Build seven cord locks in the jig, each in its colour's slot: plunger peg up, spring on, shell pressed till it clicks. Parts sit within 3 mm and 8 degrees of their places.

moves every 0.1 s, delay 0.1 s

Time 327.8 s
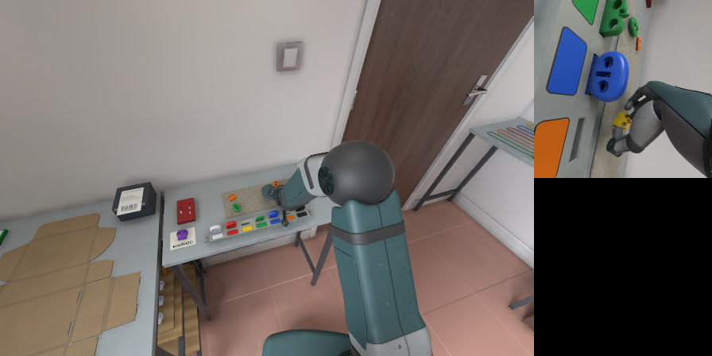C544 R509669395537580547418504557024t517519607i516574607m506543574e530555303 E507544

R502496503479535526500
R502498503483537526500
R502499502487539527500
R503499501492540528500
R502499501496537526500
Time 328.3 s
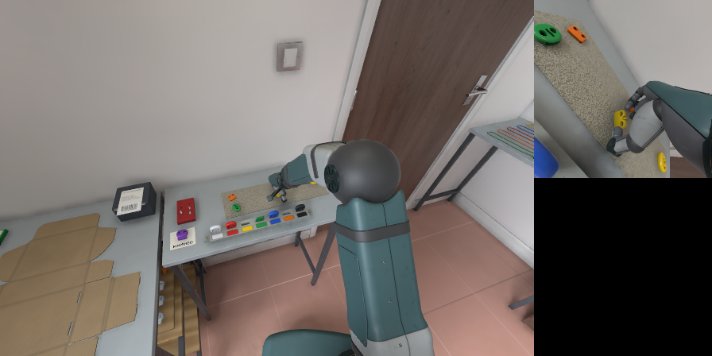C544 R509668395511599504463501593024t517519607i516574607m506543574e532556304 E507544

R501500501498523517500
hold
R501500500500502501500
hold
hold
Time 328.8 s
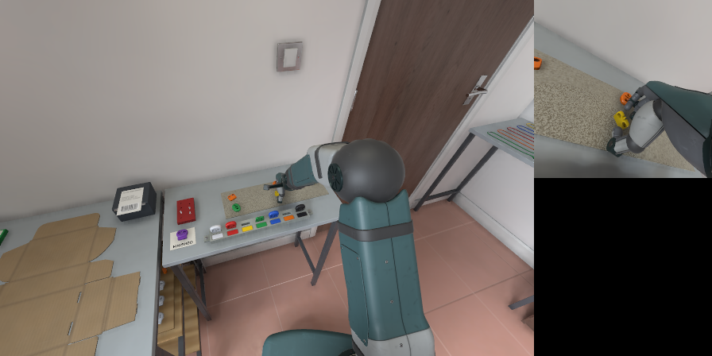C544 R508668395486599500498500600024t517519607i516574607m506543574e533556304 E507544

R501500500501512509500t500505500i501494500
R502501499502523519500t501512500i502488500
R502502498505527524500
R502503499507526525500t501509500i501495500
R502504499510524526500t500498500
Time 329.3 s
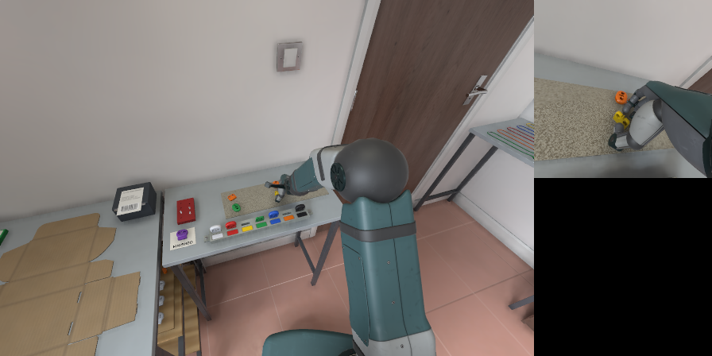C544 R508669395462591513529499596009t518529607i518564608m506543574e534555304 E507544

R502504498511521525500t499496499i500498499m500500498
R502503498508512517500t500498499i500498500m500500501
Rt500502499m500500501
R500500501501501501500t501504500
R500500500500500500500t500501500i500499500
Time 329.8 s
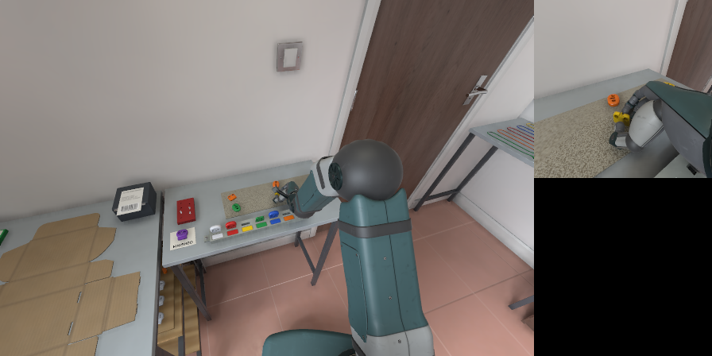C544 R508669395443574535552500586009t517529606i518562607m506543574e534557306 E507544

R500500500t500502499i500497499m500500497
Rt500504500i500495500m500501500
Rm500500501
Rt500504501i500496501m500500502
Ri501495500
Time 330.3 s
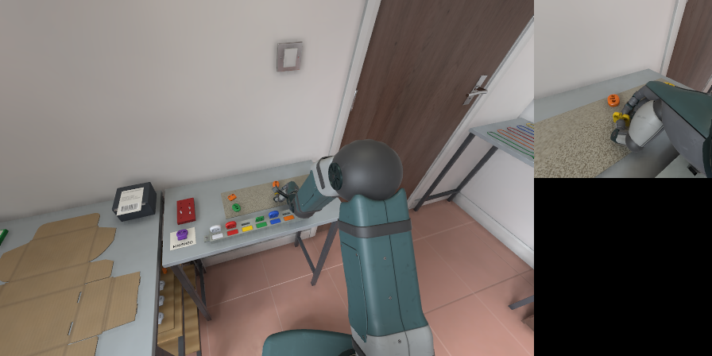C544 R508669395443574535552500586002t518534606i518558608m506543574e534557306 E507544

Rt500503500i501495500
Rt500503500i501495500
Rt500500499i500499499m500500499
Rt500501498i500498498m500500497
R500500500498497495500
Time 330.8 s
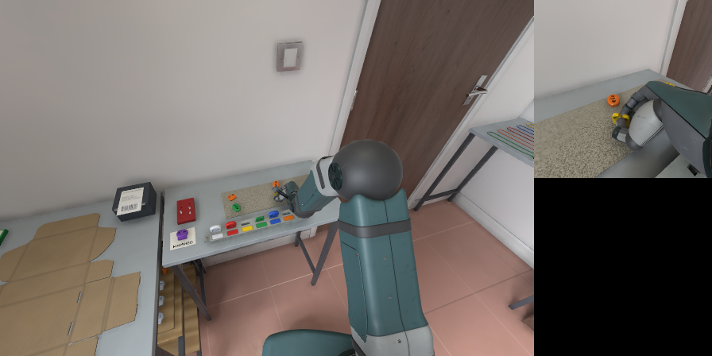C544 R508669395443574535552500586000t518536607i519553609m506543574e534557306 E507544

R500500501493490486500t500503499i500497499m500500497
R500499501489483478500m500500497
R499499501490479476500m500500497
R499500501492476476500m500500497
R499500501495475477500m500500497
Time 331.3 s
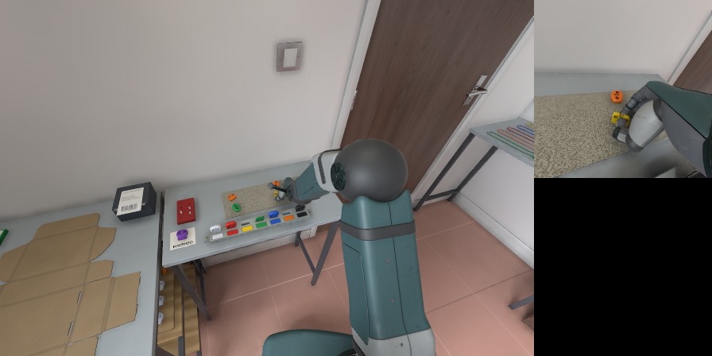C544 R508670395460590514532499595000t517536606i519553608m507544570e534556304 E507544

R499500500497474478500
R499500500499473479500
R499499500500477483500
R500500500501488491500
hold
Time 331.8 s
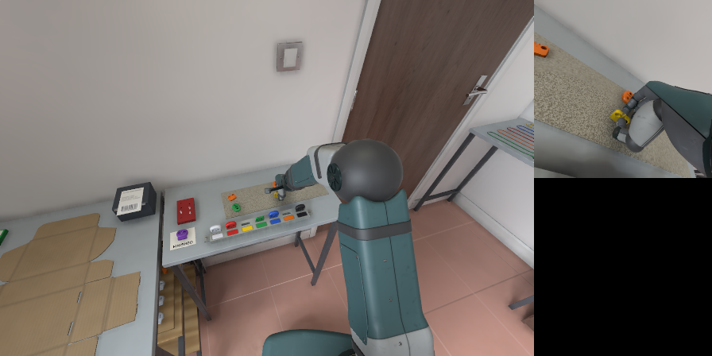C544 R509670394495600499486500599000t517536606i519553608m507544567e533556305 E507544

R500500500500500500500
hold
hold
Rt501503499i501496498m500501499
Rt501505498i501495497m500501498
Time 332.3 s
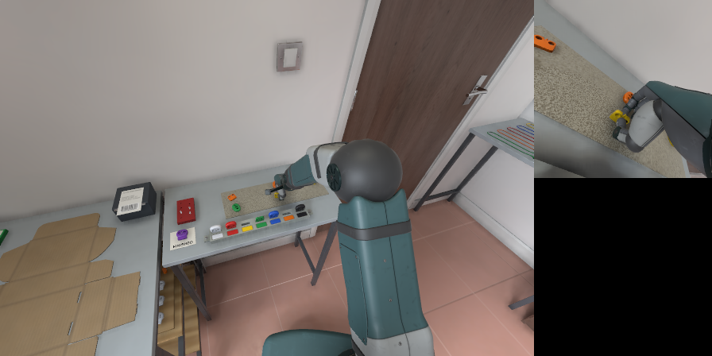C544 R509670395497600500483500599000t517536606i519553608m507544567e532556305 E507544

R500495500
R499490499i501495497m500501498
R493484492500500501500m500500498
R485482483501499502500
R474483470501498503500
